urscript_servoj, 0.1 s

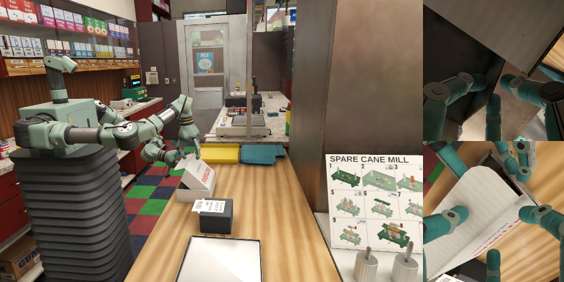R joints 84 -4 -62 56 112 -132 89, 609 37 170, 11 2 -99, 97 22 11, 63, tips 0 -39 147, 34 20 146, -34 20 146. L joints 48 31 -76 116 5 -91 82, 601 94 101, 98 -8 -20, -15 43 -89, 17, tips 0 17 146, 14 -9 146, -14 -8 146. Torso joints 403. Base. Camera 849 -1036 582, -13 94 -30, 99 13 -4
servoj([1.4645, -0.0619, -1.0794, 0.9776, 1.9536, -2.3114, 1.5512]) # right
rq_move(142) # right
set_thumb([0.000, -0.039, 0.147]) # right
set_index([0.034, 0.020, 0.146]) # right
set_middle([-0.034, 0.020, 0.146]) # right
servoj([0.8445, 0.5378, -1.3299, 2.0294, 0.0893, -1.5889, 1.4326]) # left
rq_move(224) # left
set_thumb([0.000, 0.017, 0.146]) # left
set_index([0.014, -0.009, 0.146]) # left
set_middle([-0.014, -0.008, 0.146]) # left
set_torso([0.403])
set_base([0.000, 0.000, 0.0000])

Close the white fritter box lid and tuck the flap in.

servoj([1.4521, -0.0781, -1.0725, 0.9476, 1.9179, -2.2905, 1.5204]) # right
rq_move(141) # right
set_thumb([0.000, -0.040, 0.147]) # right
set_index([0.035, 0.020, 0.146]) # right
set_middle([-0.034, 0.020, 0.147]) # right
rq_move(215) # left
set_thumb([0.000, 0.020, 0.147]) # left
set_index([0.018, -0.010, 0.147]) # left
set_middle([-0.016, -0.009, 0.147]) # left
set_base([0.000, 0.000, -0.0005])
